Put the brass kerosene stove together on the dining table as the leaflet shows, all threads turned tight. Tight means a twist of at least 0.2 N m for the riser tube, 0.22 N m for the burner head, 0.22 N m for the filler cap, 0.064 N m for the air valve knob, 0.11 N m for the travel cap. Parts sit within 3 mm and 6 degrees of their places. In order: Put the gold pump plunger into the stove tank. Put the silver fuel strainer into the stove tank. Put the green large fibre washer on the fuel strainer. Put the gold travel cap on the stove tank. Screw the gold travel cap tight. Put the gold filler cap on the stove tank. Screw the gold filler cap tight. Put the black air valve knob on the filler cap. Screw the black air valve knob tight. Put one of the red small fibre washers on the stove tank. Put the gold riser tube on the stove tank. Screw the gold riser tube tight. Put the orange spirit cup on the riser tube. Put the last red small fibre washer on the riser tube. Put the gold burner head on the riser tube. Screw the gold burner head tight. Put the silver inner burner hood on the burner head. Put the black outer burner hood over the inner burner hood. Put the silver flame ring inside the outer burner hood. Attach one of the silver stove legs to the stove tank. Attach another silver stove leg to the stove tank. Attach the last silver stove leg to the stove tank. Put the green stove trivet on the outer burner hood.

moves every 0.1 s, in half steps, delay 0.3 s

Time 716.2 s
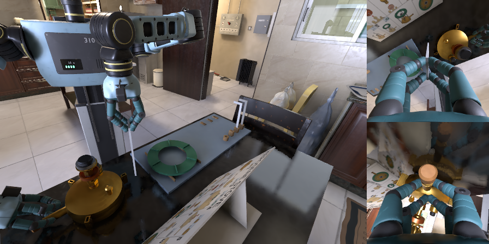C531 R411620322569563536434534567015t519484630i519514630m481505630r481495630e324559355 L462559346502600500404502473000t518506631i519491631m481492631r481507630e502502411

L414538421
L435552440496504501500
L461552465
L482544484
L495528497r500481490
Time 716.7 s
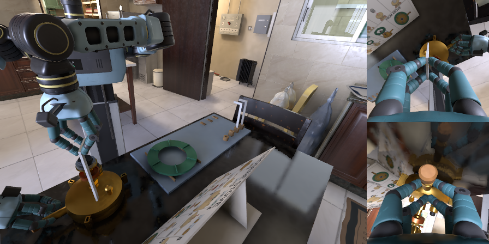C531 R411620322569563536434534567015t519484630i519514630m481505630r481495630e324559355 L442563326502600502402502480000t518506631i519491631m481492631r481507630e477507393

hold
hold
hold
hold
hold
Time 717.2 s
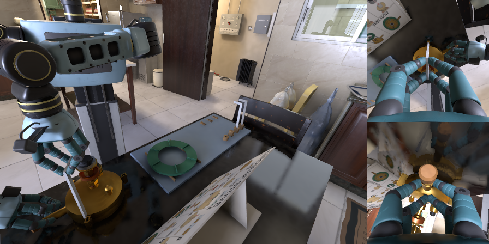C531 R411620322569563536434534567015t519484630i519514630m481505630r481495630e324559355 L437571321502600500402502481000t518506631i519491631m481492631r481507630e470512390

hold
L503498506
hold
hold
L503498504
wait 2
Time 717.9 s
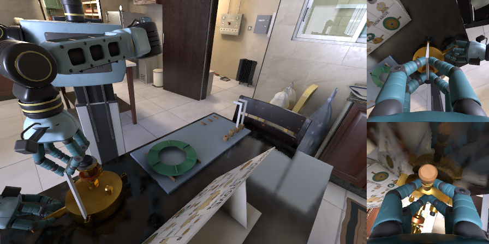C531 R411620322569563536434534567015t519484630i519514630m481505630r481495630e324559355 L437571321502600500402502480000t518506631i519491631m481492631r481508630e471512390

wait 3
L501500504
L501504504
L501508504
L502510502
L502510502
L500510502
L501512504i500524486r500482490
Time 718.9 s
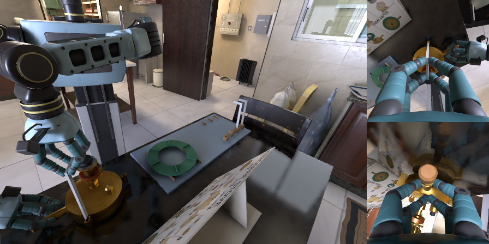C531 R411620322569563536434534567015t519484630i519514630m481505630r481495630e324559355 L437572321502600500402502481000t518506631i519491631m481492631r481508630e471512390

L501512504
L501512506
L501512506500502500500
L501514506
L501514504498502500500
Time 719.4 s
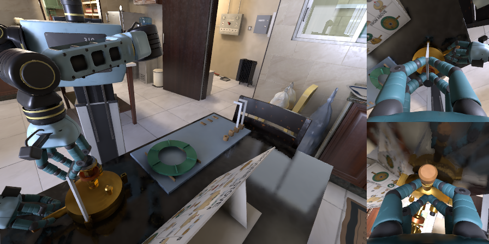C531 R411620322569563536434534567015t519484630i519514630m481505630r481495630e324559355 L437575321502600500402502481000t518506631i519491631m481492631r481508630e471513390

L501514504
Rt499512496i501478489 L501512504
Ri501478489 L501512504
Ri501478489 L501512504
Ri501478489 L500512502
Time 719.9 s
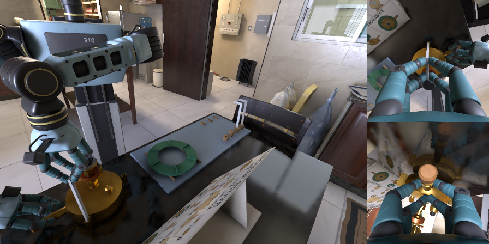C531 R411620322569563536434534567015t519484630i519514630m481505630r481495630e324559355 L437578322502600499402502482000t518506631i519491631m481492631r481508630e471515390

Ri501478489 L501512504
Ri501478489 L503512504
L503514504
L503514504
L501512504
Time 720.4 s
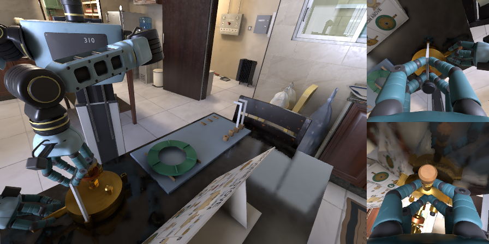C531 R411620322569563536434534567015t518483630i519514630m481505630r481495630e324559355 L437581322502600499402502482000t518506631i519491631m481492631r481508630e471516390

hold
L501498504
hold
hold
hold
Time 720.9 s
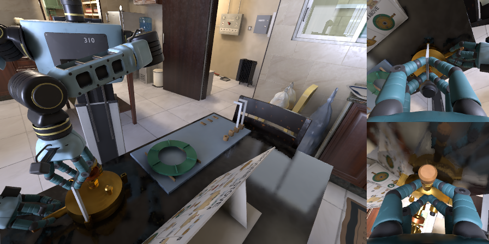C531 R411620322569563536434534567015t518483630i519514630m481505630r481495630e324559355 L437584322502600499402502482000t518506631i519491631m481492631r481508630e471517390

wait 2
Lt500486493i500522488m500519490r500484492
Lt500494497i500510495m500509496r500493497
Lt500501500i500499500m500499500r500501500
Lt500503500i500497500m500497500r500502500
Lt500504500i500496500m500496500r500504500
Lt500512500i500490500m500489500r500511500
Lt500510500m500491500
Li500495500r500506500
Lm500498500
hold
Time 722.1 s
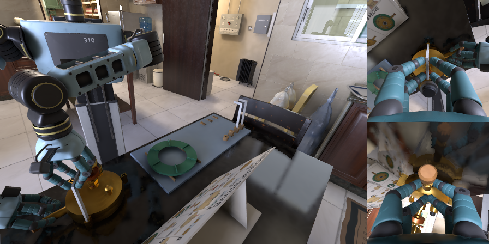C531 R411620322569563536434534567015t518483630i519514630m481505630r481495630e324559355 L437583322502600499402502482010t518512631i519486631m481487631r481513631e472517390

hold
hold
L500486502
L505470505
L521452523
L545442546500498500500
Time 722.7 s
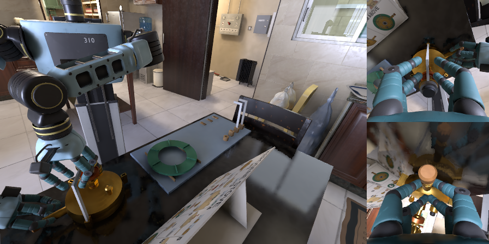C531 R411620322569563536434534568015t518483630i519514630m481505630r481495630e324559355 L437583322502600499402502482022t519519631i519481631m481481631r481519631e472517390

L575444574500494500500
L598452595500492500500
L612466610502490500500
L617476617502488502500
L620484619502486502500
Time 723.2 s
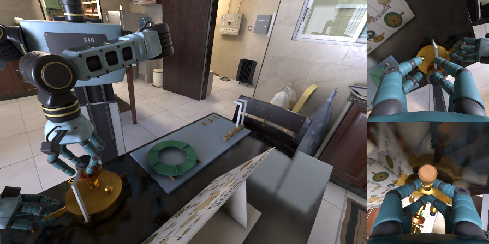C531 R411620322569563536434534567015t518483630i519514630m481505630r481495630e324559355 L443575327502600498402502481022t519519631i519481631m481481631r481519631e482511394

L620488621502486500500
L620490621502486500500e587500629
L620492619502486500500e574504637
L620494619502484500500
L618496619502484500500
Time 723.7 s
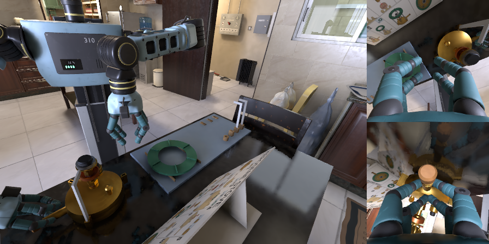C531 R411620322569563536434534568015t518483630i519514630m481505630r481495630e324559355 L467569351502600497404501472022t519519631i519481631m481481631r481519631e508507417

L618498619502482500500
L618498619502482500500
L620498619502482500500
L620498619502482500500
L620500619502482498500
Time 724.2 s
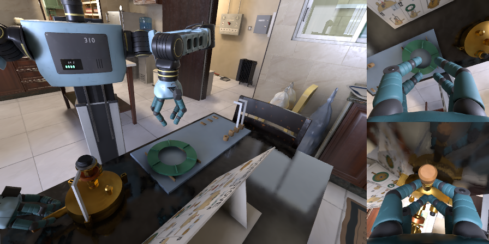C531 R411620322569563536434534568015t518483630i519514630m481505630r481495630e324559355 L493568375502600497408500462022t519519631i519481631m481481631r481519631e521511448

L618500619502482498500
L618500619502484498500
L618500621502484500500e460548586
L620500621502484498500
L618502619502484500500
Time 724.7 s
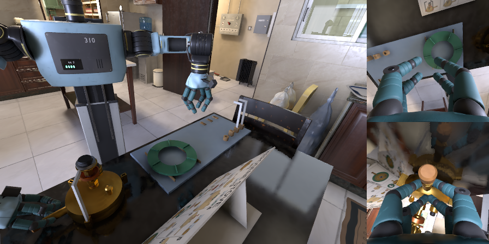C531 R411620322569563536434534568015t518483630i519514630m481505630r481495630e324559355 L518568399502600496413500450022t519519631i519481631m481481631r481519631e518521478

L618504619502484498500
L618504621502484498500e473520536
L618508621502484498500e479518525
L618510621502486498500
L618518619502488498500
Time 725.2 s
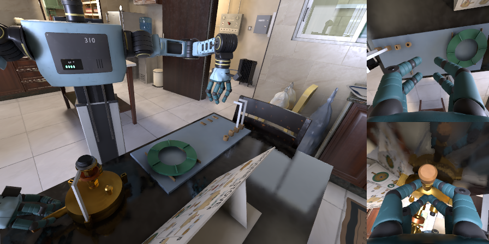C531 R411620322569563536434534568015t518483630i519514630m481505630r481495630e324559355 L543568424502600496419499441022t519519631i519481631m481481631r481519631e510529494

L615524615502488498500
L601536603e507496491
L583546585502494498500
L552548557
L529542532501498496500
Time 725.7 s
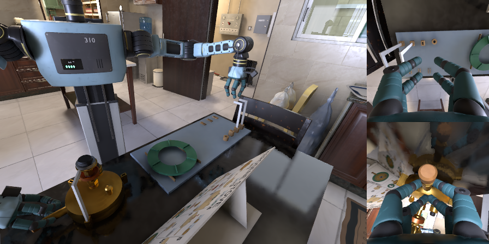C531 R411620322569563536434534568015t518484630i519514630m481505630r481495630e324559355 L568571448502600496426498433022t519519631i519481631m481481631r481519631e508531497

L510528515
hold
hold
hold
hold
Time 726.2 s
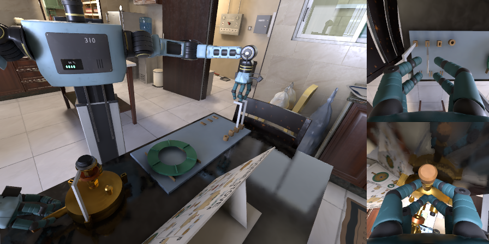C531 R411620322569563536434534568015t518484630i519514630m481505630r481495630e324559355 L579580459502600496427499431022t519519631i519481631m481481631r481519631e509530495

hold
hold
L496498501
hold
L496498501
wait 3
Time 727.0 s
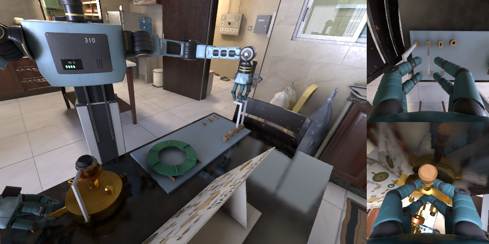C531 R411620322569563536434534568015t518484630i519514630m481505630r481495630e324559355 L579580460503600497428500431022t519519631i519481631m481481631r481519631e509530496

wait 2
Rt501513495i499478489 L496502503
Ri499478489 L492510503498498498500
Ri499478489 L492520503
Ri499478489 L494530503498498498500
L496528503
L498522500
L498512500
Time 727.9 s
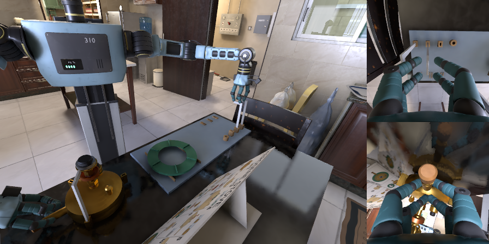C531 R411620322569563536434534567014t519484630i519514630m481505630r481495630e324559355 L578583460504600496428500430022t519519631i519481631m481481631r481519631e508531497

hold
L498500502
Lt500495500i500505500m500505500r500495500
hold
Lt500495500i500505500
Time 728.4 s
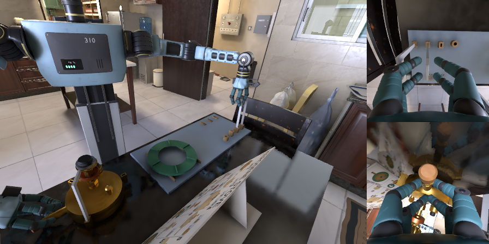C531 R411620322569563536434534567014t519484630i519514630m481505630r481495630e324559355 L578587460504600495428500430022t519519631i519481631m481481631r481519631e507531497

Lt500495500i500505500m500505500r500495500
Lt500495500i500505500m500505500r500495500
Lt500495500i500505500
Lt500495500i500505500m500505500r500495500
Lt500495500i500505500m500505500r500495500
